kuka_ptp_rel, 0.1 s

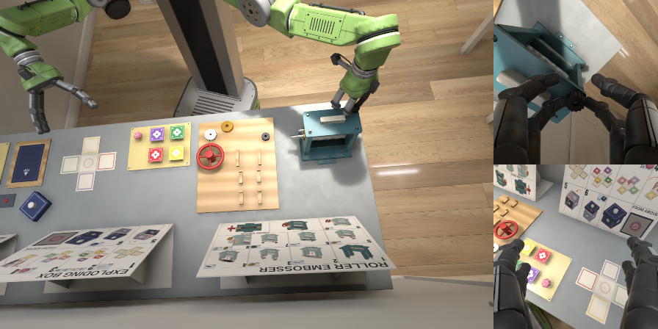R joints -2 -28 73 75 62 -95 78, 566 -45 266, 55 56 -62, 74 -67 5, 126, tips 18 -74 147, 18 74 147, -18 74 147, -18 -74 147. L joints 68 21 55 32 129 136 31, 280 694 181, 0 1 -100, -86 50 0, 38, tips 18 27 147, 18 -27 146, -18 -19 148, -18 19 148. Torso joints 755. Base. Camera 762 632 918, -29 -21 -94, -31 94 -12

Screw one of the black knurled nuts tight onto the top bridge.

R: PTP_REL {A1 -0.03, A2 0.06, A3 -0.02, A4 -0.06, A5 -0.04, A6 0.02, A7 0.01}
L: PTP_REL {A1 0.20, A2 0.08, A3 0.56, A4 -1.07, A5 0.66, A6 -0.86, A7 -5.29}
L: GRIP(38.1)
